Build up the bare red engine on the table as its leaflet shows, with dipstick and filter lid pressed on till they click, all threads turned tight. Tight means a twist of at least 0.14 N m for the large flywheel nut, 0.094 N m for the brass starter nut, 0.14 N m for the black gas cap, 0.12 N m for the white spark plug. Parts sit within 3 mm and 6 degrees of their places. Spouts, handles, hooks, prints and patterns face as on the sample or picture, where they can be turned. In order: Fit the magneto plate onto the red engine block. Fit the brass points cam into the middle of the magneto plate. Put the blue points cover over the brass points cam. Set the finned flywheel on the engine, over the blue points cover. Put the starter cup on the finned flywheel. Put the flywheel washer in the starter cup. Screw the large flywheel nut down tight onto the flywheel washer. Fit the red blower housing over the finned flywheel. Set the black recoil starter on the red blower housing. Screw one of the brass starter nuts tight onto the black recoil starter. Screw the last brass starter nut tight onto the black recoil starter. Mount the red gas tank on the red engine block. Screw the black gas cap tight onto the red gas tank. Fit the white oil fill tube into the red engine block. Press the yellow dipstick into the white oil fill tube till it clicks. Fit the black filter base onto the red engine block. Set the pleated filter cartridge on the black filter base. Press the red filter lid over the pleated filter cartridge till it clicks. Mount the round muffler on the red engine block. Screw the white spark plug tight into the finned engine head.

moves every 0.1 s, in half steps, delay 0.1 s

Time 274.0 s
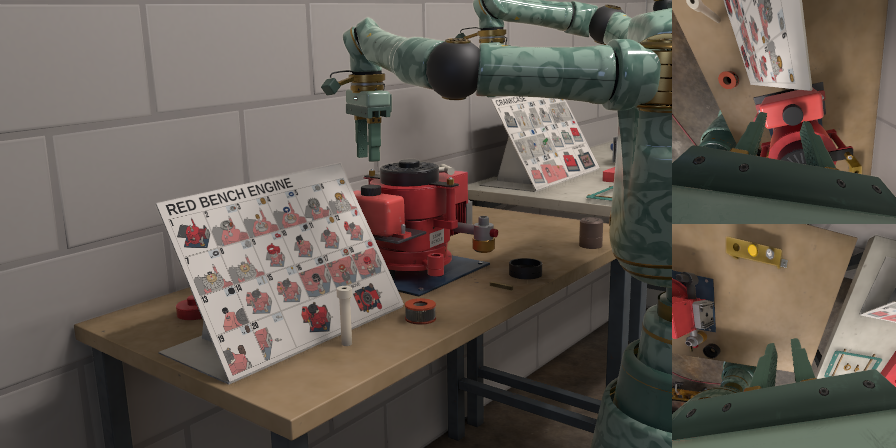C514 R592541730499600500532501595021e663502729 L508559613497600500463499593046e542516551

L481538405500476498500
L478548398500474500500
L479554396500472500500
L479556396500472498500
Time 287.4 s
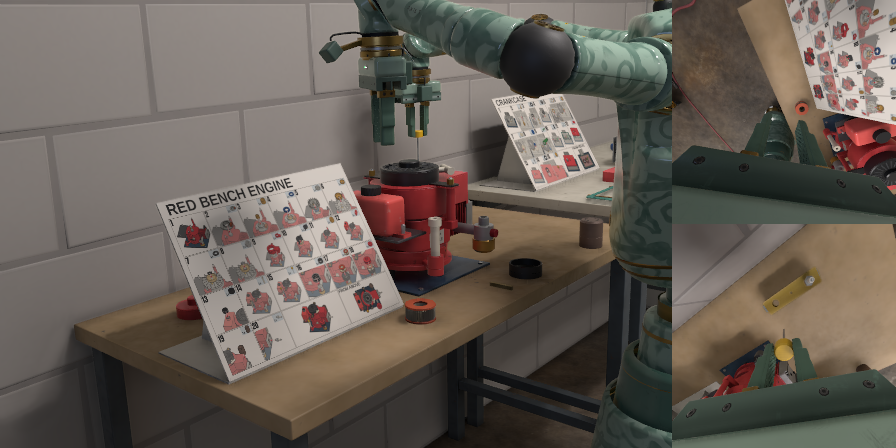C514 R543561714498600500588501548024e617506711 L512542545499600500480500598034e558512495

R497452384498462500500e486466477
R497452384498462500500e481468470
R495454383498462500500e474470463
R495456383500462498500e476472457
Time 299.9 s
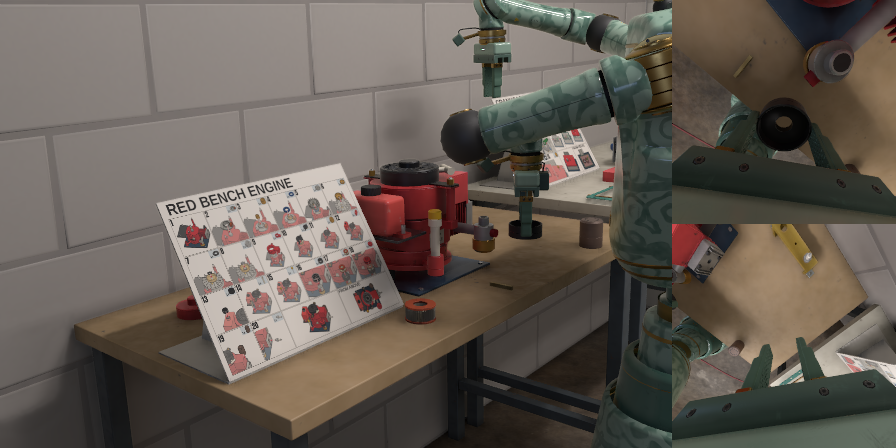C514 R592542728499600499471500596034e662507730 L588601631499600500515500599067e549543570

L454398530500452498500e493418507
L449404533500452500500e497422506
L449414531500458500500e501428506
L456432528500464500500
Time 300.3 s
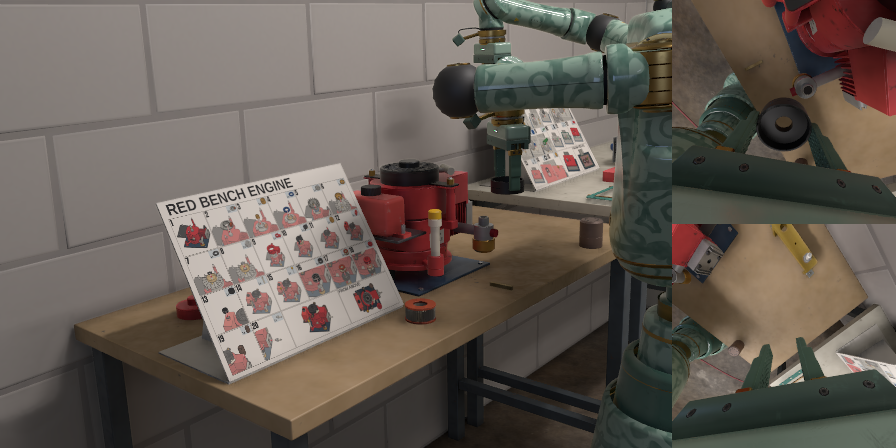C514 R592542728499600499471500596034e662507730 L579578637500600500479500598067e547524572

L463460524500472500500
L472494517500480500500
L482534511502478500500
L491566504502470502500
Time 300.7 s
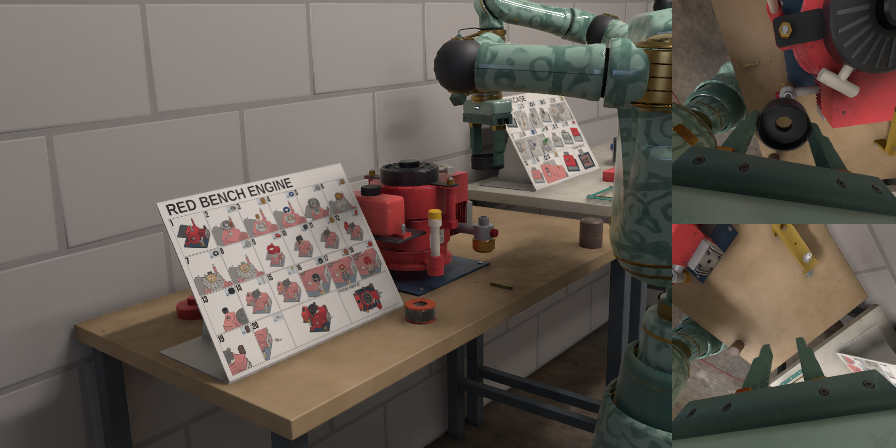C514 R592542728499600499471500596034e662507730 L571570642500600500458500591067e548516574

L498586502500464502500
L502592500500466500500
L502576498500478500500
L500550498
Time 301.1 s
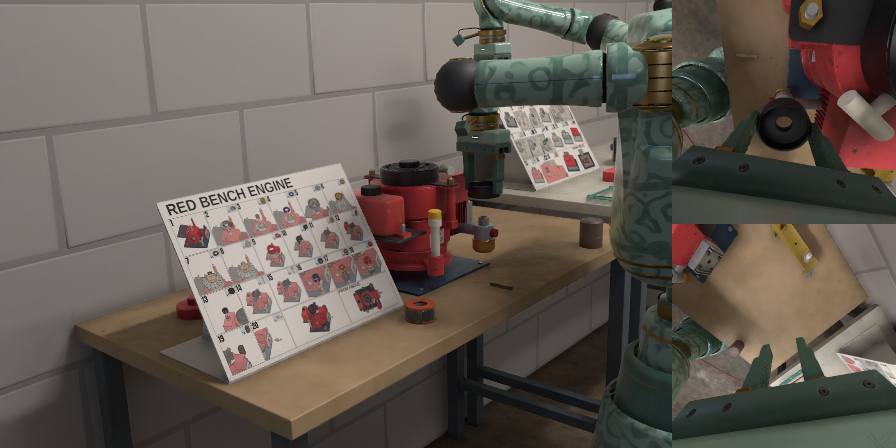C514 R592542728499600499471500596034e662507730 L570587643500600500438500578067e548526574

L500522498
hold
L500498500
hold
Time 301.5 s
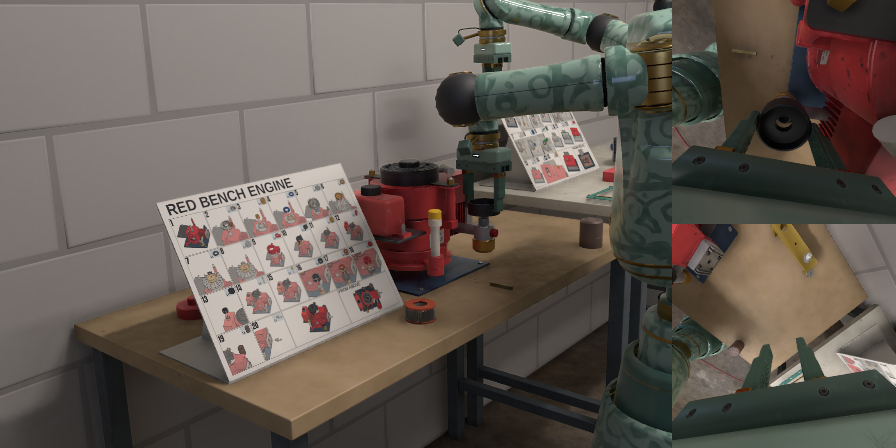C514 R592542728499600499471500596034e662507730 L570594643500600500435500576067e548530574

hold
L500500498502500500500
L500504500
L500506500
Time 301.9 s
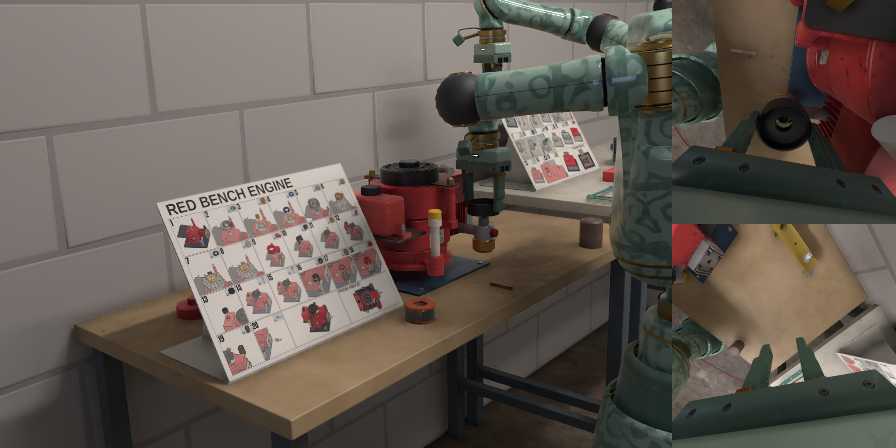C514 R592542728499600499471500596034e662507730 L569594643500600500435500576067e548530574

L500508500
L502510498
L502512498
L502510500
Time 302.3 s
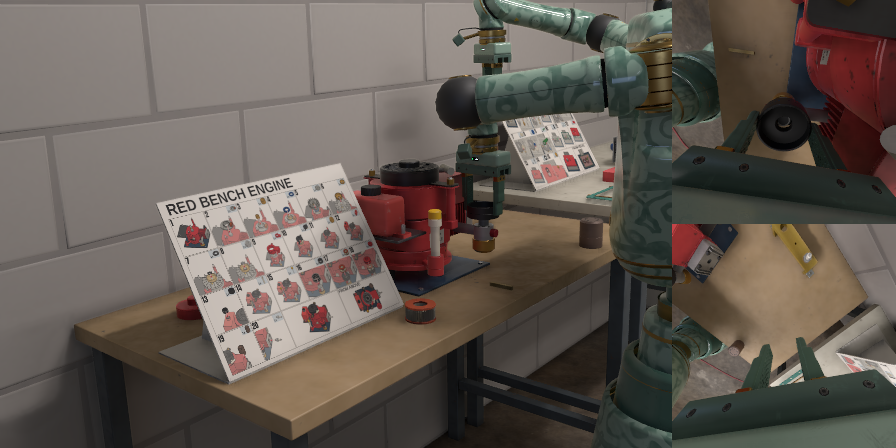C514 R592542728499600499471500596034e662507730 L569596643500600501435499576067e548532574

L500510500
L500512500
L500514498
L500516498
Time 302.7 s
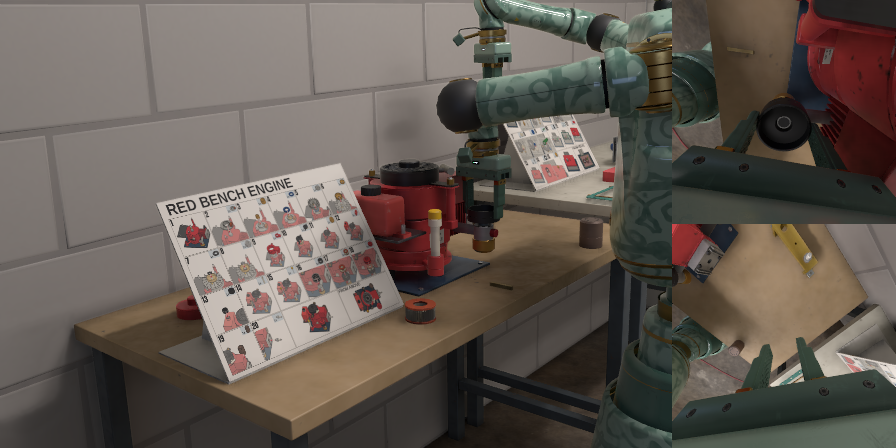C514 R592542728499600499471500596034e662507730 L569598643500600501435499576067e548533574

L500518500
L500518500
L500518498
L500518498
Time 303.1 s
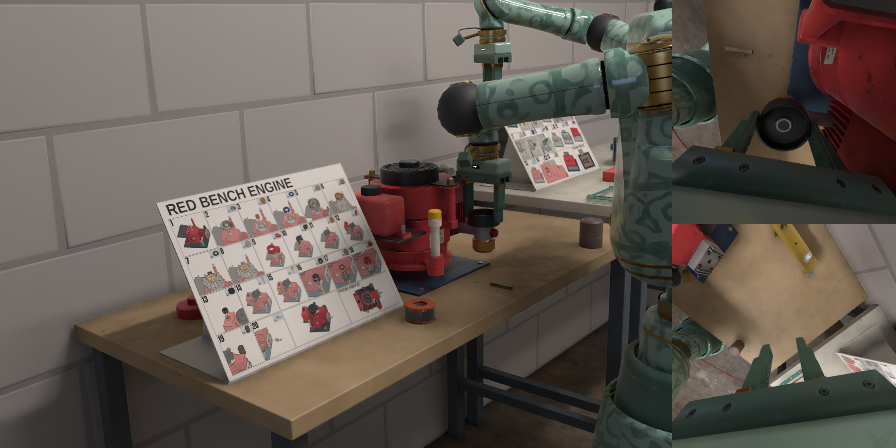C514 R592542728499600499471500596034e662507730 L569600643500600501435499576067e549534574

L500520498
L500500500
hold
hold
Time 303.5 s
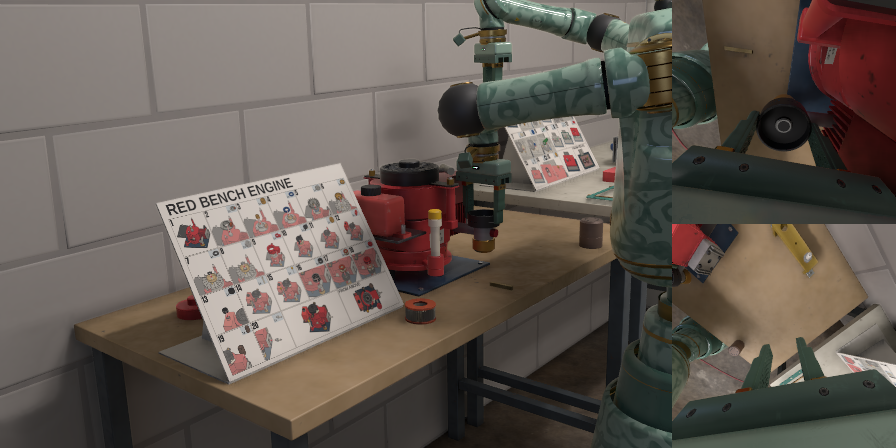C514 R592542728499600499471500596034e662507730 L569600643500600501435499576067e549534574

hold
hold
hold
L500500500500500500510
L500500498500500500509
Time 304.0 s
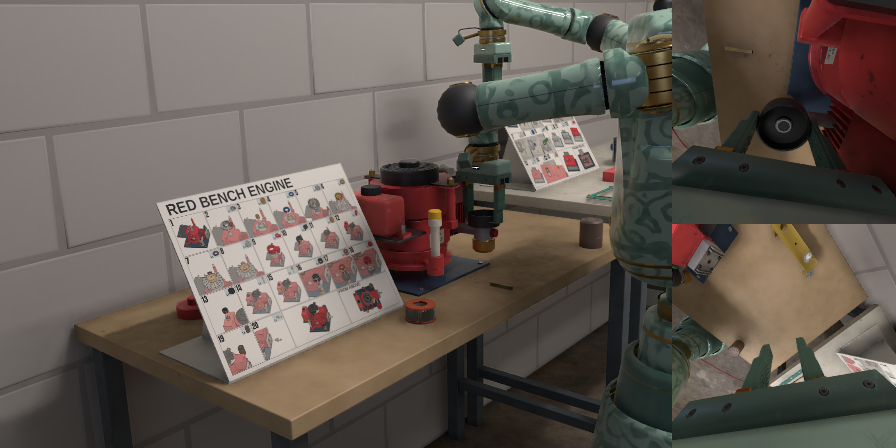C514 R592542728499600499471500596034e662507730 L569600643500600501435499576067e549534574

hold
hold
L500486500
L500462500
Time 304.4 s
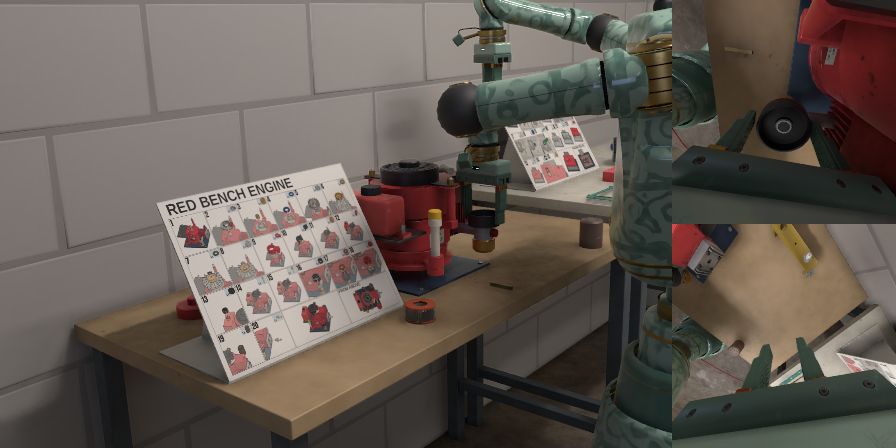C514 R592542728499600499471500596034e662507730 L569600643500600500435499576076e549535574

L500430500500498500500
L502400500500492500500
L500384498500486500500
L499386494500484500500
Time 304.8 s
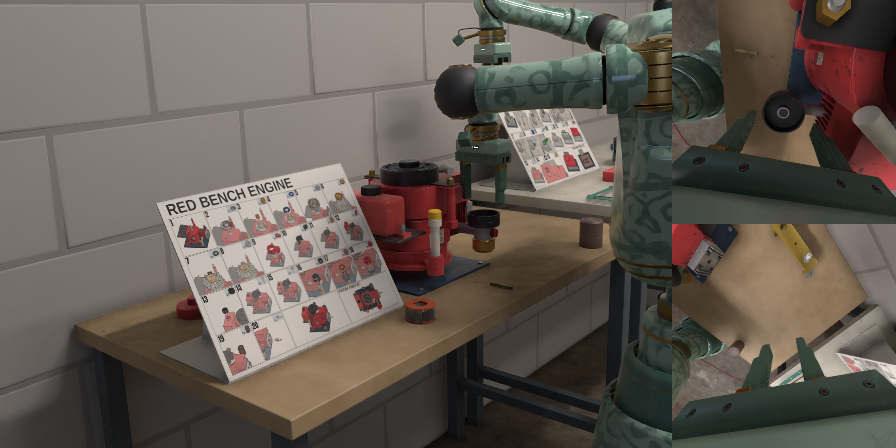C514 R592542728499600499471500596034e662507730 L569586643500600501433499574076e548524574

L493400484500484500500
L482430466498486500500
L466458443498486500497
L448480417500482500497
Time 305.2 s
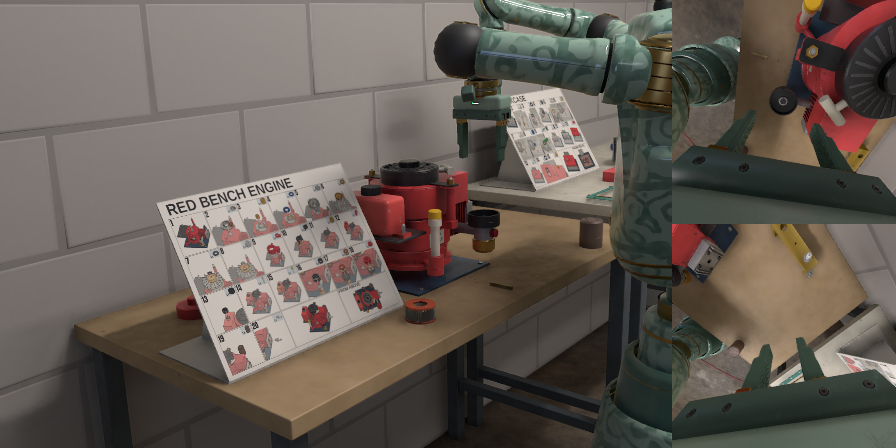C514 R592542728499600499471500596034e662507730 L567565639499600501425499566076e547508569

L440494399500482500500
L435504390498480500500
L435516390498480500500
L436530394498480500500
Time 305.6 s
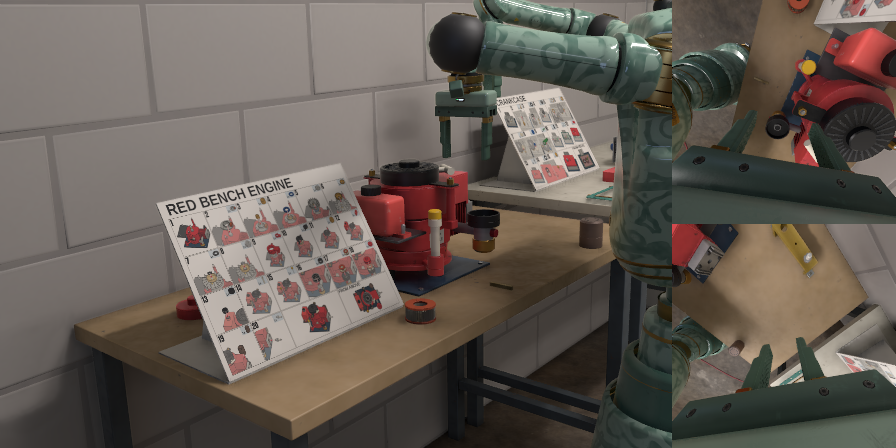C514 R592542728499600499471500596034e662507730 L555563619499600501416498555073e543507547

L440546399498480500500
L443562402498478500500
L448574409498478502500
L452584418500480502500
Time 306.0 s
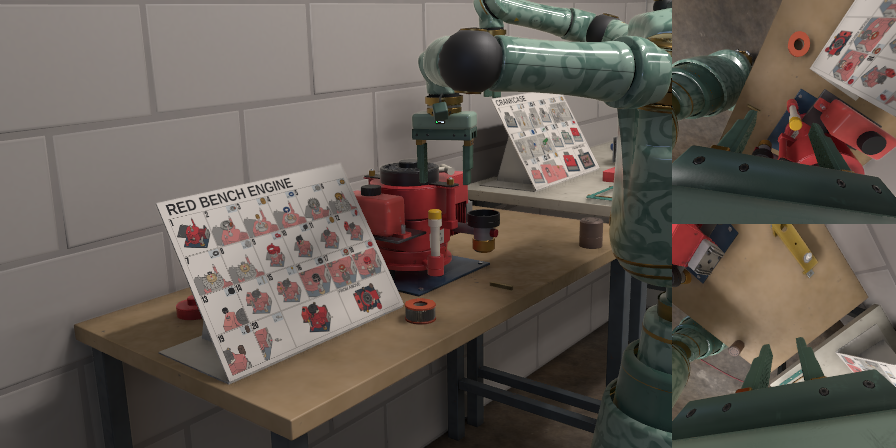C514 R592542728499600499471500596034e662507730 L542572597499600501409499541073e544514524

L455594426500480500500
L458600431498480500500
L464602440500480502500
L472602452500480502500
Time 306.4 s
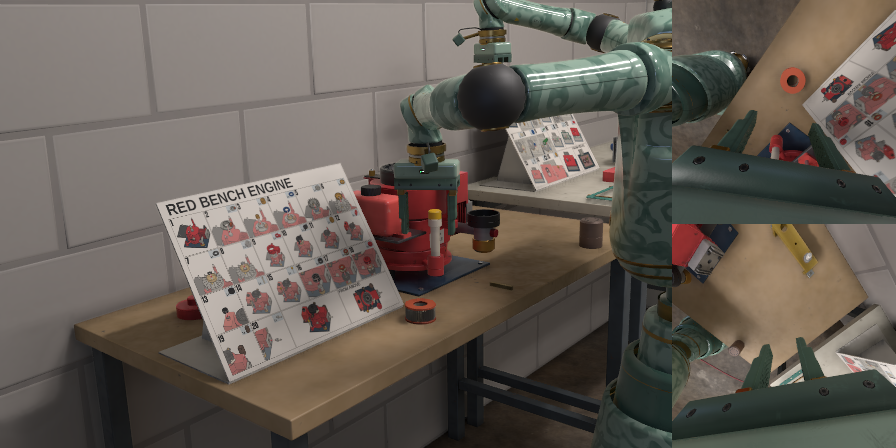C514 R592542728499600499471500596034e662507730 L532592580500600500404500527073e548526511

L482592468500484502500
L492570486500488502500
L498544498500492502500
hold
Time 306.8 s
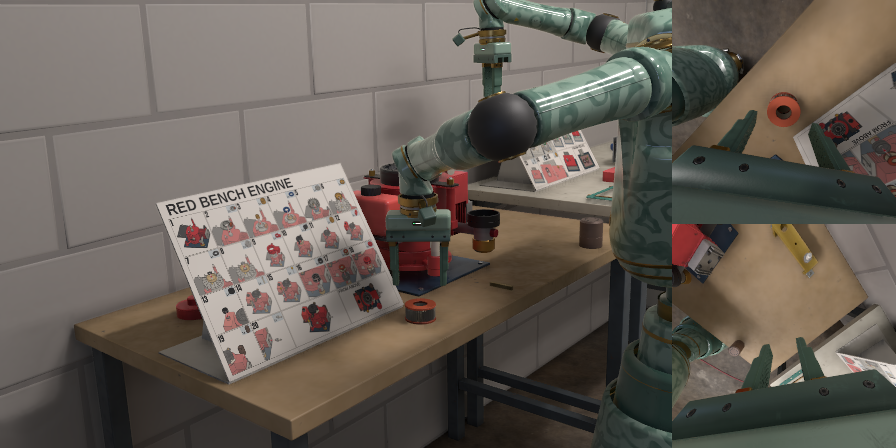C514 R592542728499600499471500596034e662507730 L527612573499600500401499515073e551535508

L502502502
hold
hold
hold
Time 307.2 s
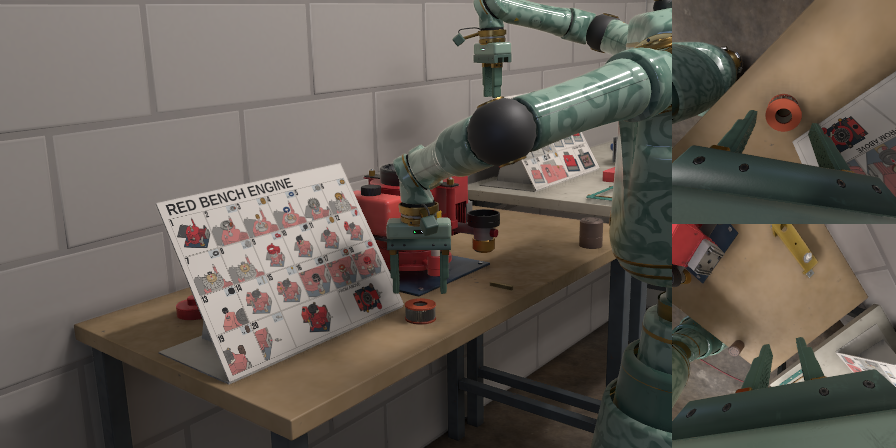C514 R592542728499600499471500596034e662507730 L527614573499600500401499513073e550536509

L502522500500500498500
L502542500
L500542498502500498500
L500530498
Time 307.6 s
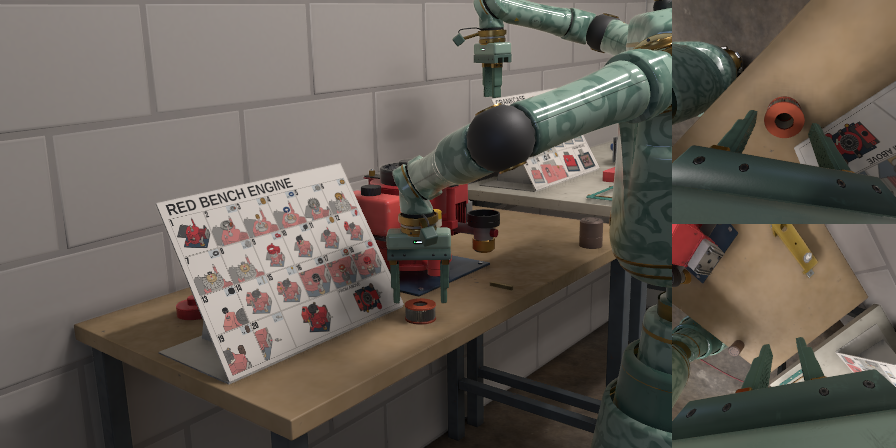C514 R592542728499600499471500596034e662507730 L528620573500600500401500513073e550538510

hold
L502504500500500500478
hold
hold
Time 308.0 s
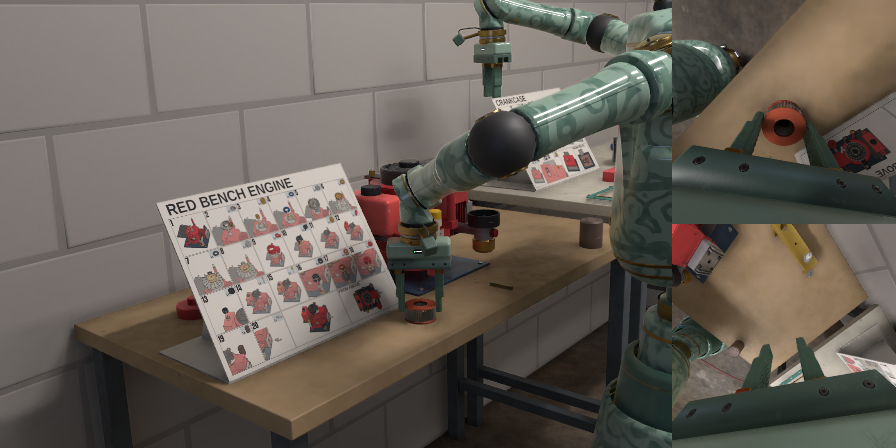C514 R592542728499600499471500596034e662507730 L527623573500600501401500513054e551540510

hold
L500498500500500500496
L500484500
L502466502500504500500
L508438512500510500500
L514414523500518500500
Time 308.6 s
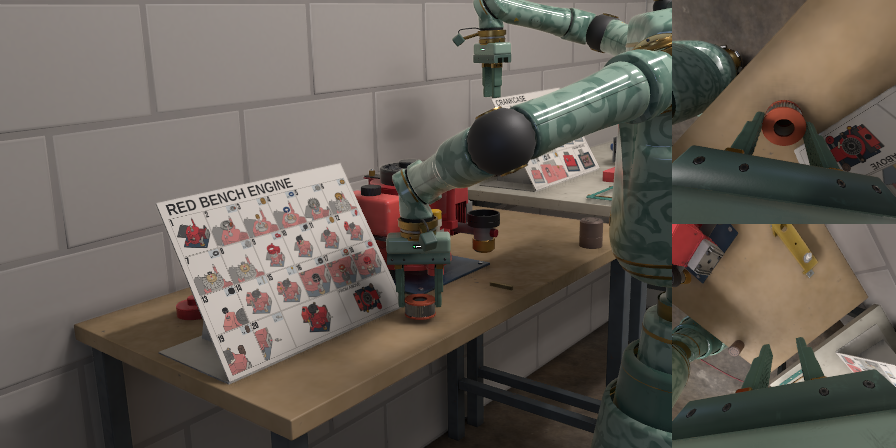C514 R592542728499600499471500596034e662507730 L528620573500600501401500514054e551539510

L525402539500522500500
L533400553500526500500
L538400560498526500500
L539400562498526500500
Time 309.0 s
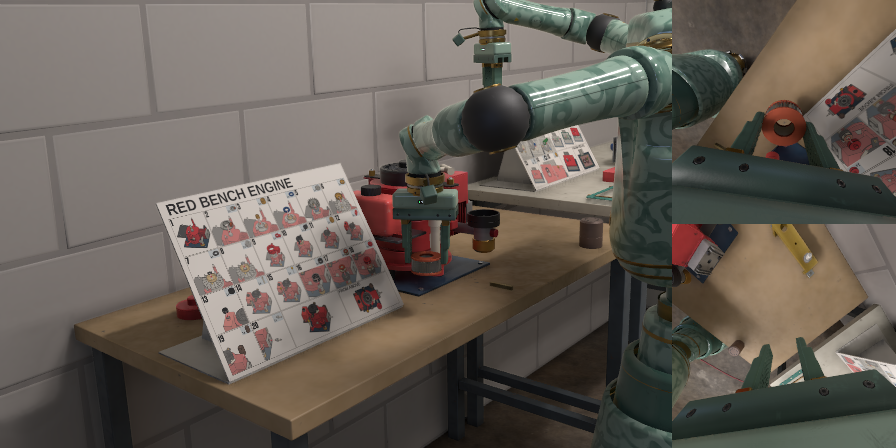C514 R592542728499600499471500596034e662507730 L532600581499600501404499529054e548530512

L542404567500526500500
L546410572500526498500
L548420578500526498500
L551428585500526500500
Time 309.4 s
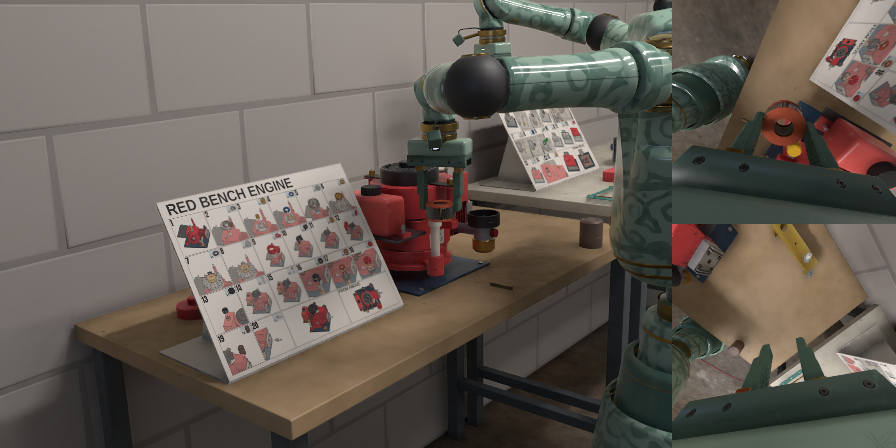C514 R592542728499600499471500596034e662507730 L541579596499600501412499547054e544520523

L554438590500526500500
L558450592500526500500
L561472599500526500500
L562492601502526500500
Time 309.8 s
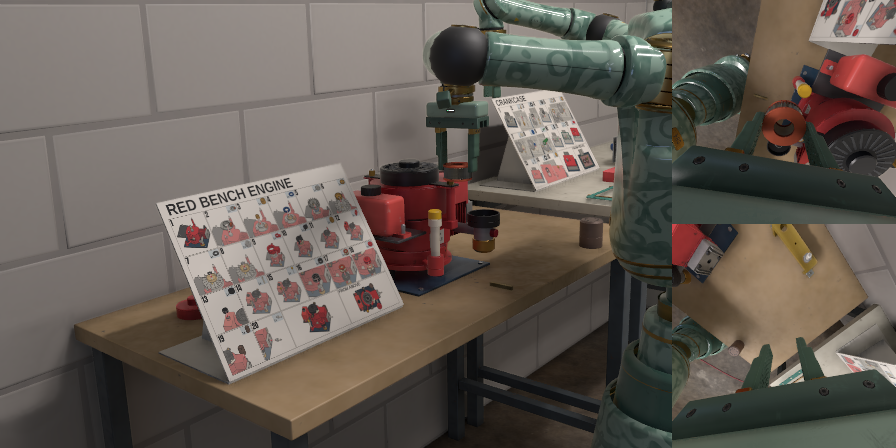C514 R592542728499600499471500596034e662507730 L553566615499600500423500564054e542510544

L561508599502524498500
L556518590502522498500
L544536569502520500500
L528556546502518500500
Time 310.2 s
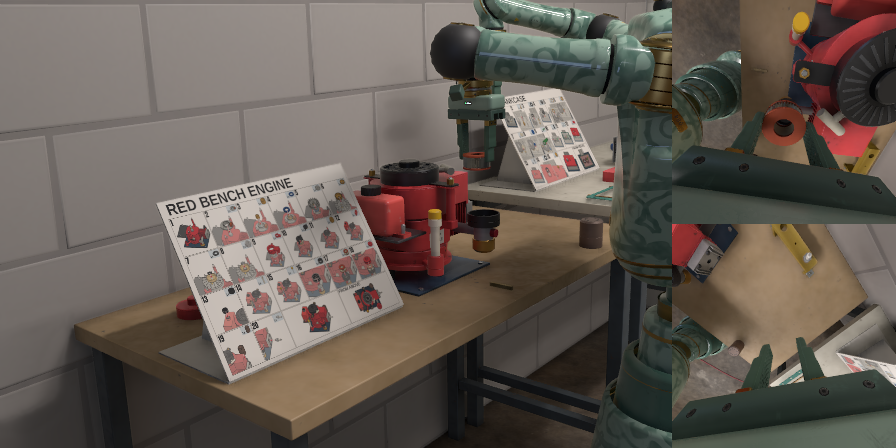C514 R592542728499600499471500596034e662507730 L566566636500600499436500577054e546510567

L512580523502518500500
L503592507502520500500
L500580500502516500500
L500556498502510500500
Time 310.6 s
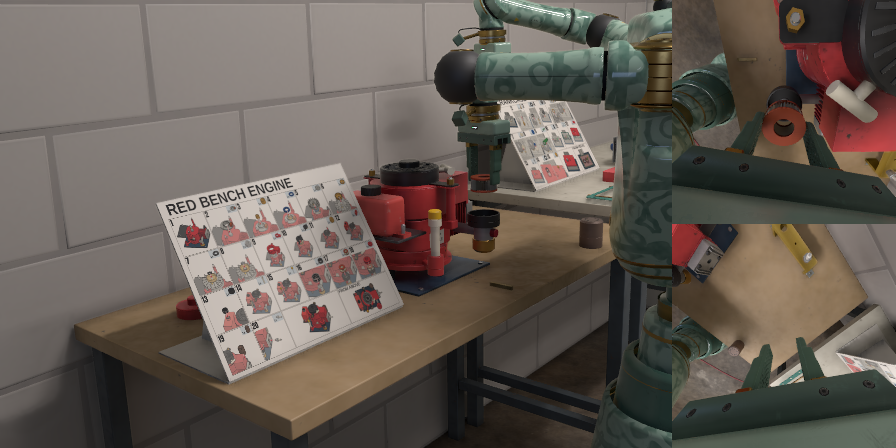C514 R592542728499600499471500596034e662507730 L570582643500600500448500585054e548522574

L500528498
hold
hold
hold
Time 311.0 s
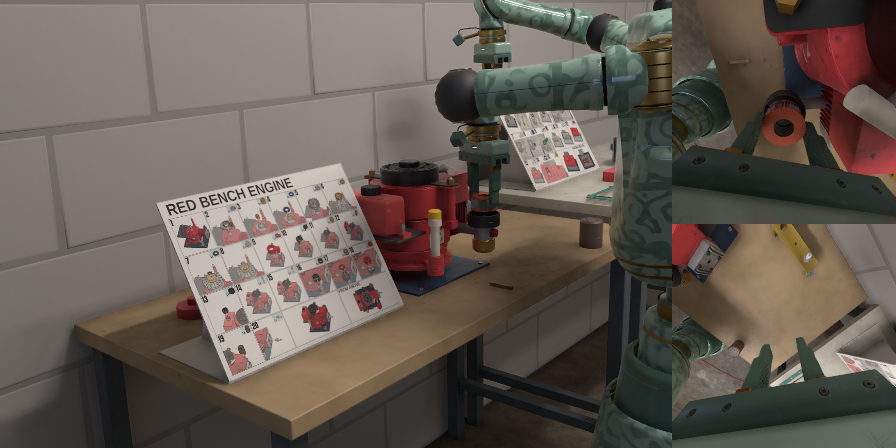C514 R592542728499600499471500596034e662507730 L570590643499600500452499588054e548528574

L500500498
L500502498498500500500
L500506500
L500508500
L500510500
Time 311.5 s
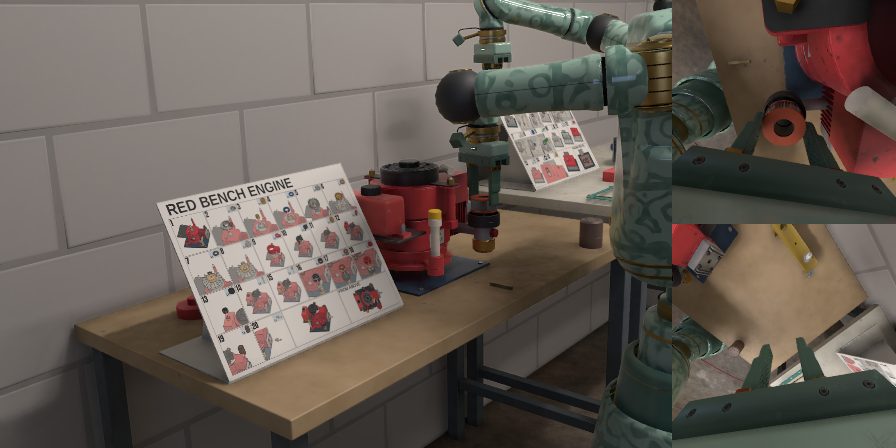C514 R592542728499600499471500596034e662507730 L569591643500600499452500588054e548529574

L500510498
L500510498
L500510498
L500510500
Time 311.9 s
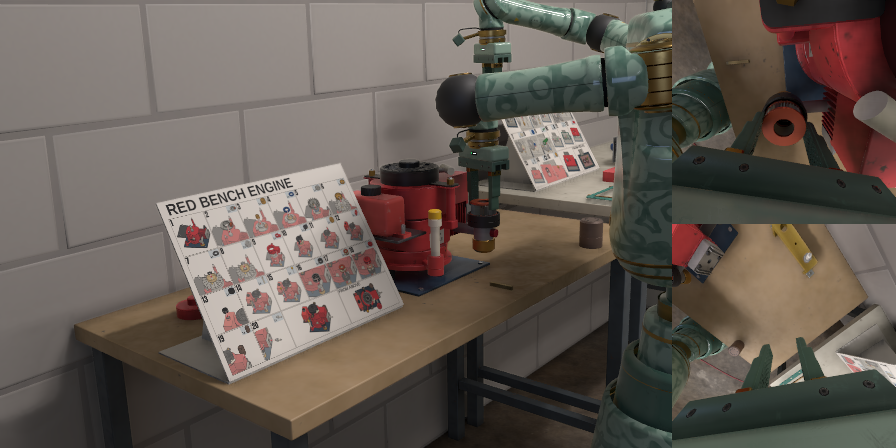C514 R592542728499600499471500596034e662507730 L569593643500600500452500588054e548530574

L500510500
L502512500
L502512498
L500498498
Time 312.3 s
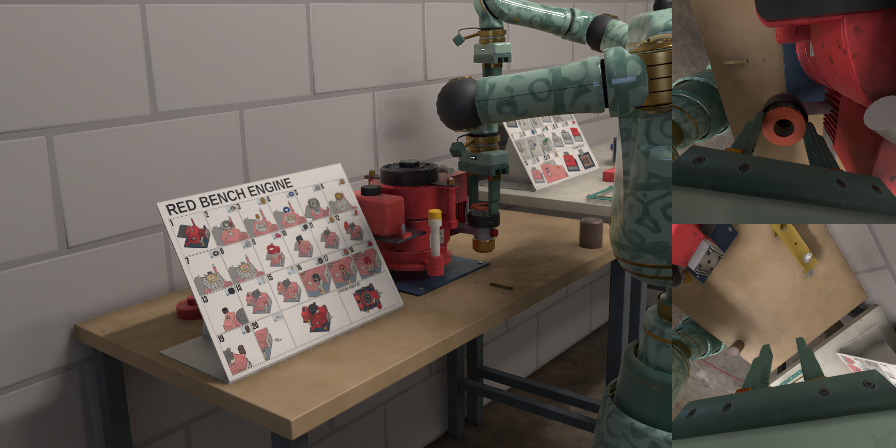C514 R592542728499600499471500596034e662507730 L569595643500600500452500588054e549532575

hold
hold
hold
hold
hold
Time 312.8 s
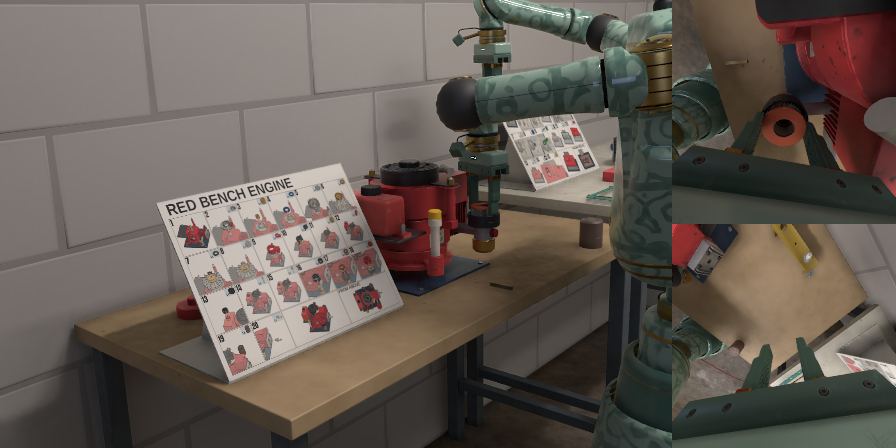C514 R592542728499600499471500596034e662507730 L569595643500600499452500588054e548532574

L500500500500500500510
hold
hold
hold
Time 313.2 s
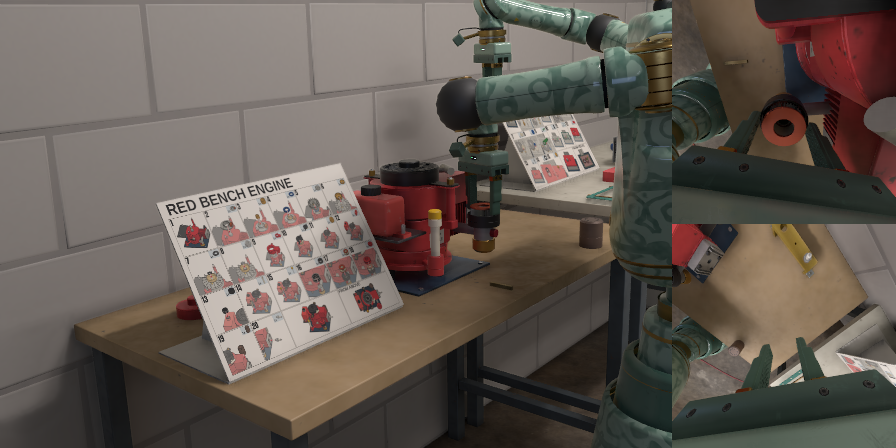C514 R592542728499600499471500596034e662507730 L569595643500600499452500588064e548532574

L502496500
L502478500
L500450498
L500418498
L500396498
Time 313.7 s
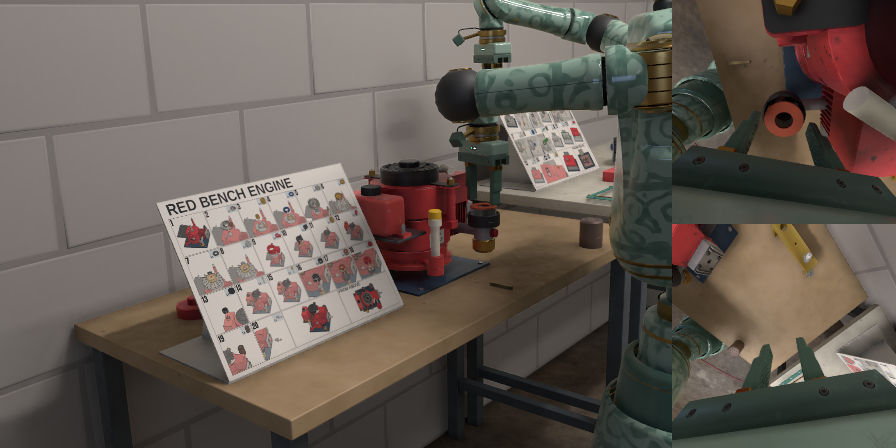C514 R592542728499600499471500596034e662507730 L569588643500600500452500588064e548528574

L496398491
L488414477500500500500
L473438450
L455458424
